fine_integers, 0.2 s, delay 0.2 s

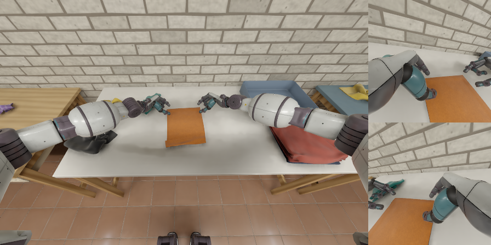R 793 -111 849, -6 72 -69, 100 8 -1, 33, tips 21 21 153, 22 95 155, 8 54 93. L 776 107 850, 5 -72 -70, -100 -7 0, 34, tips 21 -21 153, 21 -95 155, 9 -54 93. Base. Head 0 52. Camera 163 0 1483, 62 0 -79, 0 -100 0
79263,-11141,84932,-16708,-18005,-7052,3309,2098,2127,15288,2174,9503,15484,837,5450,9319,77626,10730,84995,18170,-16953,7698,3387,2116,-2071,15325,2121,-9550,15478,871,-5446,9300,0,0,0,-9,9071

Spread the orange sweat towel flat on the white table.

79485,-11138,83654,-16668,-18011,-6994,3311,2133,2148,15298,2088,9509,15459,905,5461,9293,77935,10979,83732,18169,-16957,7712,3403,2116,-2054,15325,2134,-9574,15462,797,-5453,9343,2,2,-1,4,9069
